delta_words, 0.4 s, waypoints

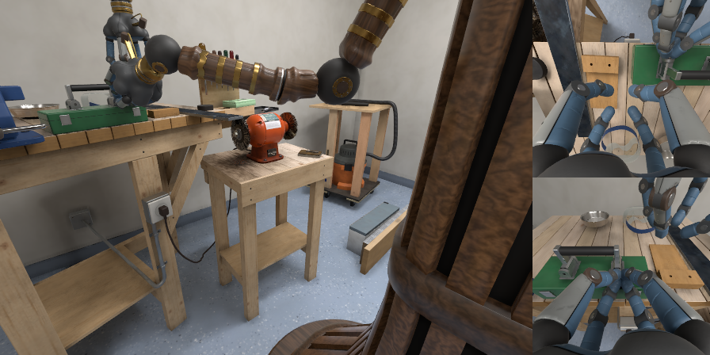R -441 63 794, -73 37 57, 64 66 39, 3, tips 0 -12 180, 11 -1 181, 0 11 180, -11 -1 180. L -454 -1 927, 0 100 0, 13 0 -99, 44, tips 0 31 179, 32 0 179, 0 -32 179, -31 0 179. Base. Camera 1123, 0 39 92, 100 1 0

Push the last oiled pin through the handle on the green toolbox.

R right 25 up 8 near 12 tipnear 2 cw 1 tipleft 1 close 3t500506497i493500496m500492496r507499496 L right 0 close 1t500500500i500500500m500500500r500500500 B500500500
